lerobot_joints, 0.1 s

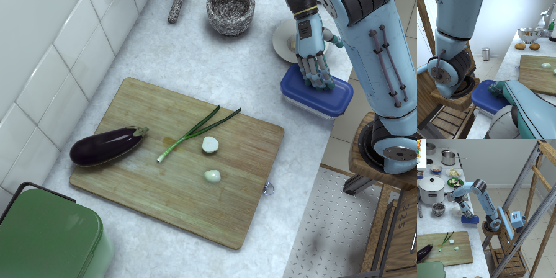R joints -8 23 -51 127 16 96 -137, 423 -185 81, -66 1 -76, -6 100 6, 96, tips 16 -17 120, 21 111 121, 4 108 123, -8 113 118, -31 109 99. Torso joints 550. Camera 408 496 1059, 21 -36 -91, -92 -38 -7
{"j1.pos": -8.4, "j2.pos": 23.3, "j3.pos": -51.1, "j4.pos": 126.8, "j5.pos": 15.6, "j6.pos": 95.9, "j7.pos": -137.3, "grip.pos": 100, "thumb_x.pos": 15.5, "thumb_y.pos": -17.2, "thumb_z.pos": 120.3, "index_x.pos": 21.3, "index_y.pos": 110.7, "index_z.pos": 121.4, "middle_x.pos": 4.0, "middle_y.pos": 108.4, "middle_z.pos": 123.5, "ring_x.pos": -7.9, "ring_y.pos": 113.4, "ring_z.pos": 118.1, "little_x.pos": -31.5, "little_y.pos": 109.4, "little_z.pos": 99.0, "t1.pos": 549.5}

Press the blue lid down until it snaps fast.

{"j1.pos": -13.1, "j2.pos": 19.4, "j3.pos": -52.6, "j4.pos": 128.8, "j5.pos": 13.5, "j6.pos": 93.5, "j7.pos": -130.6, "grip.pos": 100, "thumb_x.pos": 15.8, "thumb_y.pos": -18.0, "thumb_z.pos": 120.3, "index_x.pos": 21.2, "index_y.pos": 111.4, "index_z.pos": 121.1, "middle_x.pos": 3.5, "middle_y.pos": 110.6, "middle_z.pos": 122.9, "ring_x.pos": -23.4, "ring_y.pos": 94.3, "ring_z.pos": 123.6, "little_x.pos": -36.3, "little_y.pos": 112.6, "little_z.pos": 95.1, "t1.pos": 549.1}
